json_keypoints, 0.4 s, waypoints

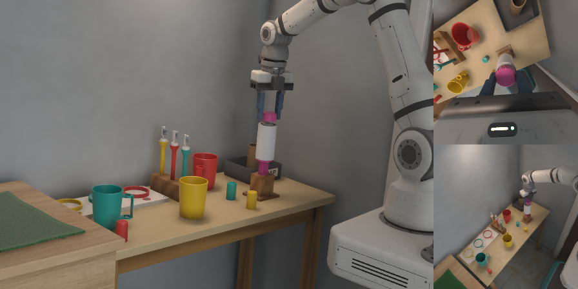R 590 -121 238, 0 0 -100, -43 -90 0, 43. Base. Camera -602 1440 645, 64 -73 -25, -74 -67 7
{"arm": {"points": [590.0, -121.6, 357.6, 603.9, -92.9, 237.7, 576.7, -149.2, 237.4]}, "base": [0.0, 0.0, 0.000]}

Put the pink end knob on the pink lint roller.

{"arm": {"points": [589.7, -121.3, 356.3, 610.5, -104.4, 236.4, 569.8, -137.6, 236.1]}, "base": [-0.2, 0.0, 0.000]}
